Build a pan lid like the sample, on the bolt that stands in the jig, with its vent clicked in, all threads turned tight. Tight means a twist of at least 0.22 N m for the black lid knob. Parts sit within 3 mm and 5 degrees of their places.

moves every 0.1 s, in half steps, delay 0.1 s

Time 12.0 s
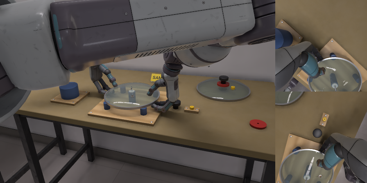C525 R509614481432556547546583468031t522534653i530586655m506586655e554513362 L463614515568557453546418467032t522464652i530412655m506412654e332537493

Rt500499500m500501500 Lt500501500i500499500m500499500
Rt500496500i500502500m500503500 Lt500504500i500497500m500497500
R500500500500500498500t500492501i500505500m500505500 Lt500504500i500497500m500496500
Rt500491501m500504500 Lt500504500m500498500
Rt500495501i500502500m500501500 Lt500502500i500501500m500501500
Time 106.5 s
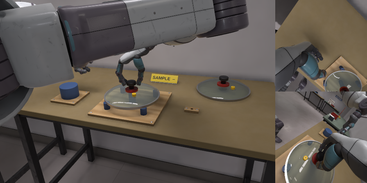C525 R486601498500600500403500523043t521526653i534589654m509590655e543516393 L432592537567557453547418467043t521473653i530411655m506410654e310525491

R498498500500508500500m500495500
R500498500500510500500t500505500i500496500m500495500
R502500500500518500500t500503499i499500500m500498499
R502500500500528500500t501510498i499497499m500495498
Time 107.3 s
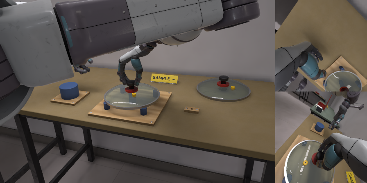C525 R486601498500600500426500567034t522531653i534586654m509586654e546507385 L432592537567557453547418467043t521473653i530411655m506410654e310525491

R500500502500544500500
R500500502500538500500
R500498502500536500500
R498498502502536500500e473430517
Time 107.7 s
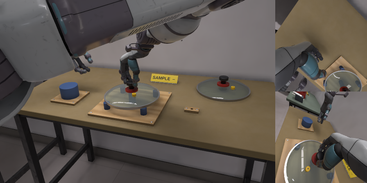C525 R486601498500600500447500585034t521531653i534586654m509585654e543494385 L432592537567557453547418467043t521473653i530411655m506410654e310525491

R500500502500536498500e476444515
R500500500500536498500e489474506
R500500500500538500500e509516492
R500500502500540500500e521544484
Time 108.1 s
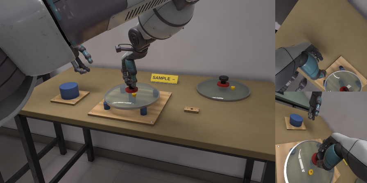C525 R486601497500600500471500596034t521531653i534586654m508585654e541489386 L432592537567557453547418467043t521473653i530411655m506410654e310525491

R502500502500540500500e522554486
R500500502502540500500e520558488
R500500502502550498500e516562497
R502500502500568498500e502546520
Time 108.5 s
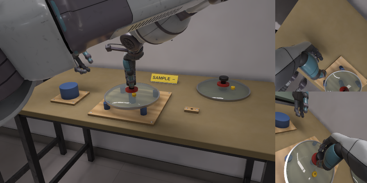C525 R486601498500600500501500600034t521531653i534585654m508585654e545501384 L432592537567557453547418467043t521473653i530411655m506410654e310525491

R502500502500582500500
R500500502500594500500
R500500502500604498500e456506590
R500500502497610496500
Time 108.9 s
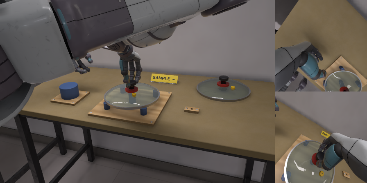C525 R486601498499600500560501580034t521531653i534585654m508585654e540504397 L432592537567557453547418467043t521473653i530411655m506410654e310525491

R500502502497610496500
R500502500497608496500
R500500500498604498500e451536574
R500500500496588499500e471574550
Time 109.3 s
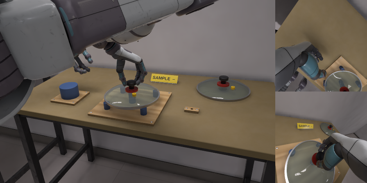C525 R486600498499600501599501512034t521530653i534585654m508585654e528508414 L432592537567557453547418467043t521473653i530411655m506410654e310525491

R502502498496566499500e484602532
R502502498496538499500e491578516
R501502496498516498500
hold
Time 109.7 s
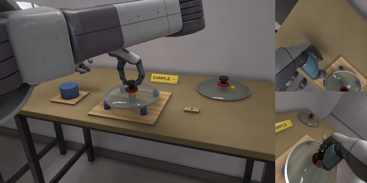C525 R486600498500600500596500471034t520530653i534585654m508585654e527523418 L432592537567557453547418467043t521473653i530411655m506410654e310525491

hold
R502500500500500500500
hold
hold
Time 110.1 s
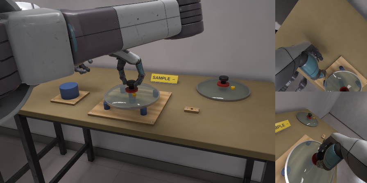C525 R486600498500600502595500470034t520530653i534585654m508585654e527523418 L432592537567557453547418467043t521473653i530411655m506410654e310525491

hold
Rt503518496m500493498
R502500498498496500500t501509498i499497499m500497499
R502502498496492501500t500499500i500501500m500499500e500486500
R502502498496490501500m500501500e502478498
R500502498498488500500i500501500e498472500
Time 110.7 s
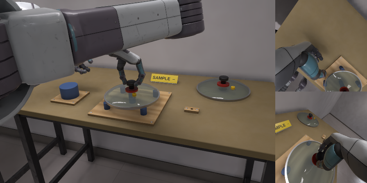C525 R486600498500600501596500473037t520528654i534585654m508585654e527520418 L432592537567557453547418467043t521473653i530411655m506410654e311525491

R500502498498474500500t500501500i500502500m500502500e503454493
R498502498498456500500t499500500i500502500m500502500e502428489
R499502496498432500500t499498500i500503500m500504500e515428471
R500496498500414502500t499498499i500501500m500502500
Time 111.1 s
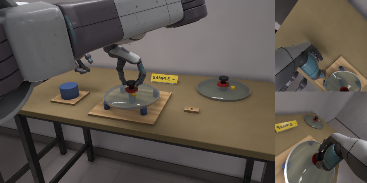C525 R486601498501600500600499497040t520527654i534587654m508587654e528508415 L432592537567557453547418467043t521473653i530411655m506410654e311525491

R501500496500402502500
R502500498500394502500t500499500
R502502498500392502500t501500500i500501500m500501500e561498401
R502502498500392502500t501501500
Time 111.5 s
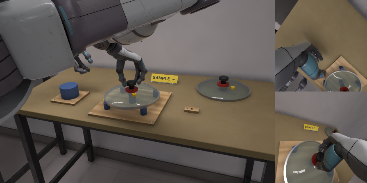C525 R486600498501600500576499565043t520525653i534588654m508589654e539504399 L432592537567557453547418467043t521473653i530411655m506410654e311525491

R502502498500398502500m501501500
R500500498501404504500t501501500
R500500498501418504500e515476452
R500498500501438504500e498454480
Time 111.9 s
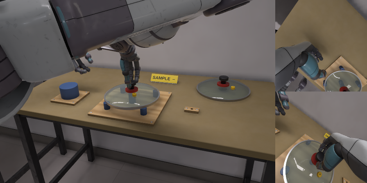C525 R486601498501600499514500599043t521526653i534589654m509590654e545501385 L432592537567557453547418467043t521473653i530411655m506410654e310525491

R498500500501452504500e484436501
R498498502500456502500e474430515
R500498500500458502500e473440519
R502498502500460502500e477456519
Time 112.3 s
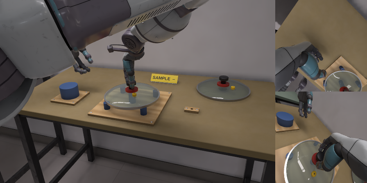C525 R485601498501600500474500596043t521526653i534589654m509590654e540487387 L432592537567557453547418467043t521473653i530411655m506410654e310525491

R504502501500464500500
R502500502500466500500
R502502500498466502500
R502500500500466502500
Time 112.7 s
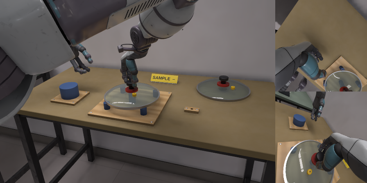C525 R486601498501600500452500588043t521526653i534589654m509590654e542492386 L432592537567557453547418467043t521473653i530411655m506410654e310525491

R502500498500466500500
R500500500500462500500
R498500500500450502500
R500502500500442502500
